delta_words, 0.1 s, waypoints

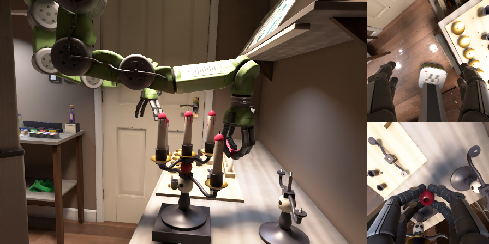R 175 224 763, 0 100 1, 73 1 -69, 3, tips 19 -11 146, 18 8 146, -18 10 146, -18 -12 146. L -173 206 1310, 0 100 0, 77 0 -64, 126, tips 18 74 147, 18 -74 147, -18 -74 147, -18 74 147. Base. Camera 1217, 1 17 99, 100 -4 0

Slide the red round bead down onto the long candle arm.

R right 24 up 7 near 30 ccw 1 close 3t500503499i500496498m500494498r500506498 L right 0 tipaway 0 B500500500
